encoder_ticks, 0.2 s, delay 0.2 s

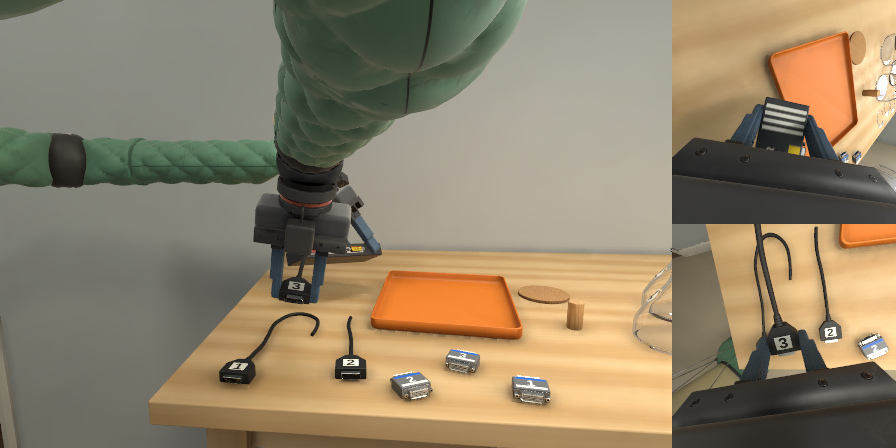R joints 101 43 -105 110 -79 64 9, 738 -88 109, 2 29 -96, 82 -55 -15, 39. L joints 82 36 -84 85 76 -56 63, 992 116 81, 45 -35 -82, 12 -89 44, 56. Torso joints 574. Camera 458 -627 313, 53 83 -19, 84 -54 -1
3200,2534,853,3299,1151,2779,2146,39,2976,2462,1097,3010,2909,1410,2768,56,574

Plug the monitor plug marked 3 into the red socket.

3131,2566,948,3246,1250,2674,2013,29,2935,2458,1157,2998,2987,1465,2790,46,574
